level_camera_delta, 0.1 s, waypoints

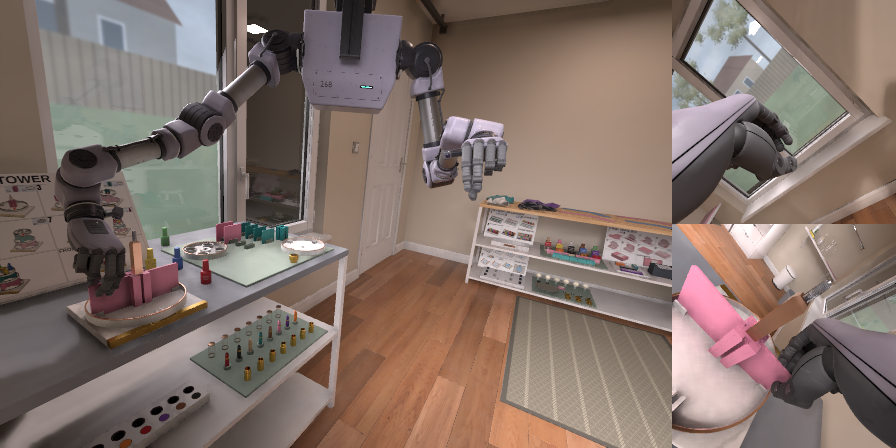R -449 309 573, -7 97 -25, 89 -5 -44, 18, tips 15 30 125, 22 64 125, 5 63 125, -11 40 65, -27 38 59. L 261 57 582, -13 82 -56, 45 55 70, 16, tips 15 -31 125, 22 -62 125, 5 -62 125, -11 -40 66, -27 -38 60. Base. Camera 390, 2 24 97, 100 -8 0

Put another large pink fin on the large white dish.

R499474499500500500501t499500499i500500499m500499500r500500501l500500500 L500500500500500500499t500500500i500499500m500500500r500500500l500500500 B500500500
